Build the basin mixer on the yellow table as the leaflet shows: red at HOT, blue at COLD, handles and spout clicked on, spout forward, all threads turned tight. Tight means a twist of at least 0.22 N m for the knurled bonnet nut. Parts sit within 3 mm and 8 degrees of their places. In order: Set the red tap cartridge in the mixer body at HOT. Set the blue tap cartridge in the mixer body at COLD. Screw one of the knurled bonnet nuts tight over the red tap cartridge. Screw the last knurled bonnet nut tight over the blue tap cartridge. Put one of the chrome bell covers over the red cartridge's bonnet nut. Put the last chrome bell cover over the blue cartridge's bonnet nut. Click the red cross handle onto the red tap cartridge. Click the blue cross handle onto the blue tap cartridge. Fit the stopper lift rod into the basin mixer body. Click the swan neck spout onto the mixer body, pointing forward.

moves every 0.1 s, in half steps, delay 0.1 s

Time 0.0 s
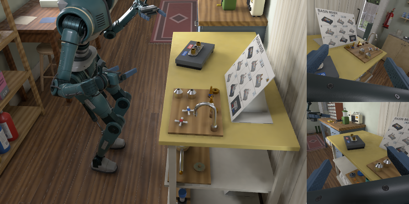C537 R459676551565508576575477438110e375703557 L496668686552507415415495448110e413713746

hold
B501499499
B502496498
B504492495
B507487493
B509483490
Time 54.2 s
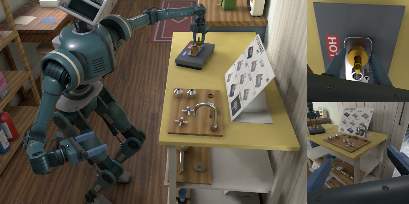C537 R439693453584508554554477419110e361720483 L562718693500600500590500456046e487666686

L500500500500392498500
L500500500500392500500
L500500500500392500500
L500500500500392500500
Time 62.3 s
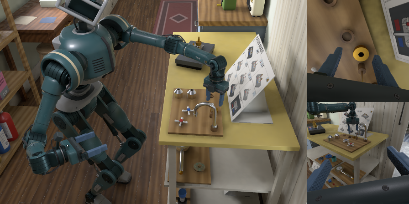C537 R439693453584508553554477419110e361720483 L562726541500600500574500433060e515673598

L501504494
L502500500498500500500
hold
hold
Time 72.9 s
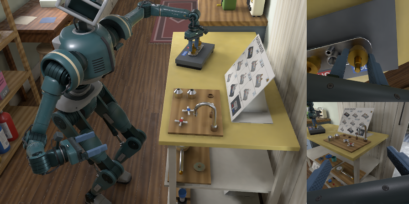C537 R439693453584508554554477419110e361720483 L550717670500600500405500468036e479657692

L500502498502616500500
L500502498502614500500
L500502498500614500500
L500502498500614502500
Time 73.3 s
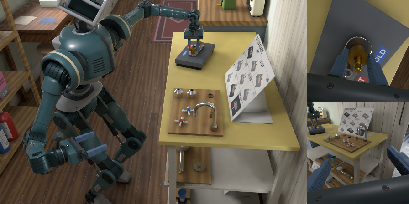C537 R439693453584508554554477419110e361720483 L550717670500600500408500539036e479657692

L500500498500614502500
L500500498500614502500
L500500498502614500500
L500500498502610500500
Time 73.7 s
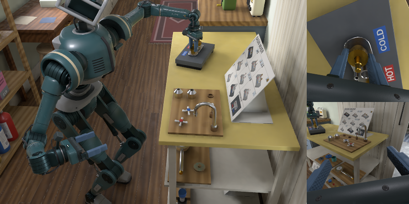C537 R439693453584508554554477419110e361720483 L550717670500600500467500594036e479657692

L500500498502592500500
L500500498502564502510
L500500498502514502500
L500500498500468500500
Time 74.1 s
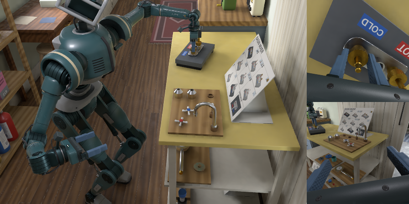C537 R439693453584508554554477419110e361720483 L550717670500600500511500599046e479657692

L500500502500428498500
L500500502500404500500
L500500500500394500500
L500500500500392500500e502506502
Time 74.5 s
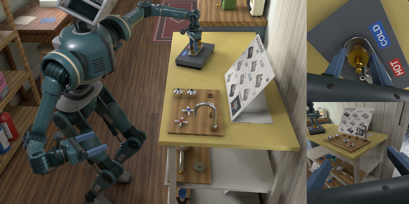C537 R439693453584508554554477419110e361720483 L550717670500600500450500587046e479657692

L500500500500392500500
L500500500500392500500
L500500500500392500500
L500500500500392498500
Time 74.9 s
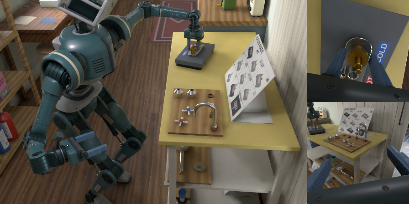C537 R439693453584508553554477419110e361721483 L550717670500600500404500526046e479658692

L500500500500392498500
L500498500500392500500
L500498500498392500500
L500500500498392498500
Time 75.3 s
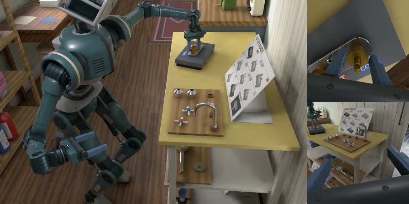C537 R439693453584508554554477419110e361721483 L550717670500600500413500450046e479657692

L500500500500392498500
L500500500500392500500
L500500500500392500500
L500500500500392500500
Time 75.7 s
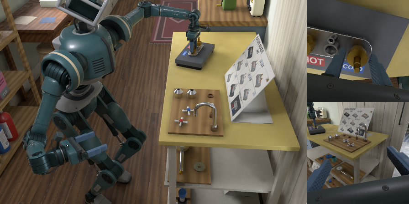C537 R439693453584508554554477419110e361721483 L550717670500600500474500403046e479657692

L500500500500392500500
L500500500500392500500
L500500500500392498500
L500500500500392498500
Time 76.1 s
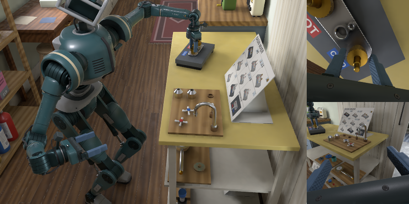C537 R439693453584508554554477419110e361721483 L550717670500600500558500419046e479657692

L500500500500392500500
L500500500498390500500
L500500500498392500500
L500500500500392500500
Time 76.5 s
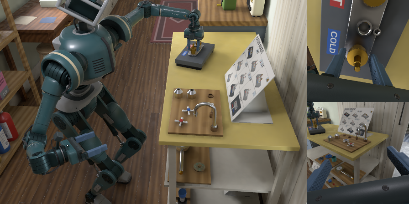C537 R439693453584508554554477419110e361721483 L550717670500600500599500484046e479657692

L500500500500392500500
L500500500500392500500
L500498500500392498500
L500500500500396500500
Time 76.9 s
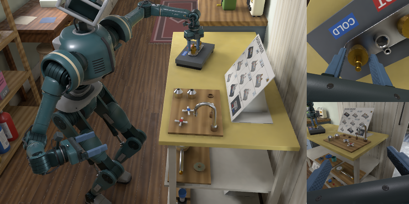C537 R439693453584508554554477419110e361721483 L550717670500600500586500550046e479657692

L500500500500414500500
L500500500500436500500
L500500500500466500500
L500500500500488500500
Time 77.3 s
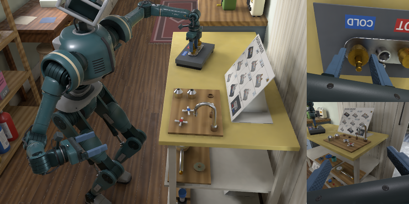C537 R439693453584508554554477419110e361721483 L550717670500600500553500585046e479657692

hold
hold
L500500500500522500479
L500500500500548500500
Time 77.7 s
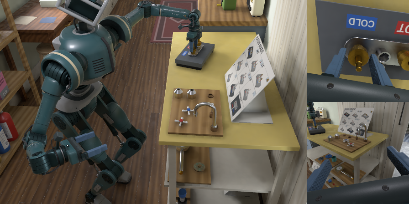C537 R439693453584508554554477419110e361721483 L550717670500600500557500582045e479657692

L500500500500576500500
L498500498500596500500
L498500500500606500500
L500500500500608502500
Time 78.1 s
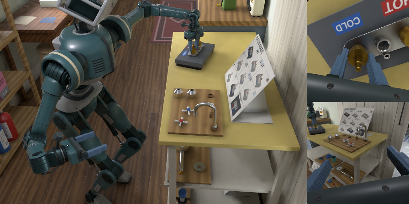C537 R439693453584508554554477419110e361721483 L550717670500600500595500531036e479656692

L500500500500608502500
L500500500500608500500
L500500500502608500500
L500500500502608500500
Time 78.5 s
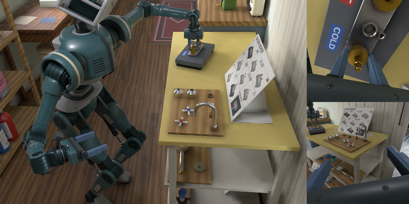C537 R439693453584508554554477419110e361721483 L550717670500600500589500455036e479656692

L500500500502608500500
L500500498502610502500
L500500498502610502500
L500500498502608500500
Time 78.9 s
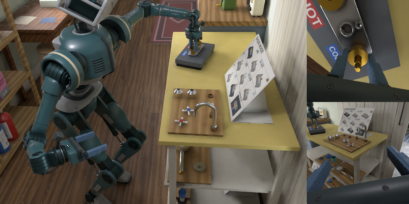C537 R439693453584508554554477419110e361721483 L550717670500600500531500405036e479656692

L502500498500608500500
L502500498500608500500
L502500498502608500500
L500500498500610500500
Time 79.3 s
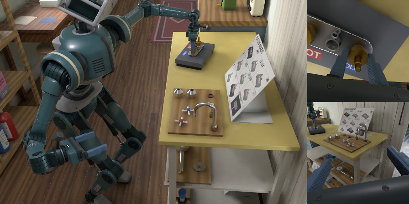C537 R439693453584508554554477419110e361721483 L550717670500600500446500416036e479656692

L501500496500610500500
L501500496500608500500
L501500496500608500500
L501500496500608500500
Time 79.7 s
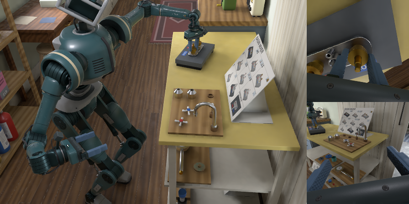C537 R439693453584508554554477419110e361721483 L550717670500600500405500469036e479656692

L501500496500610500500
L501500496500610500500
L501500496500608502500
L499500496500608502500
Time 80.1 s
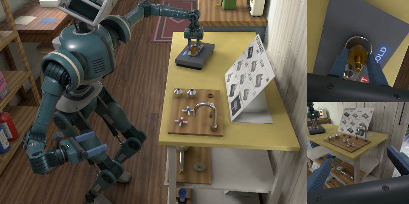C537 R439693453584508554554477419110e361721483 L550717670500600500411500545036e479656692

L499500496500608502500
L499500496500610502500
L498500498502608502500
L498500498502604502500
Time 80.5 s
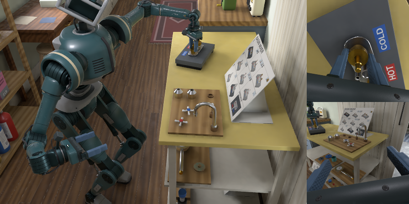C537 R439693453584508554554477419110e361721483 L551717670500600500469500595036e479656692

L498500498502586502500
L498500498502560500510
L498500498502514500500
L500500500500468500500
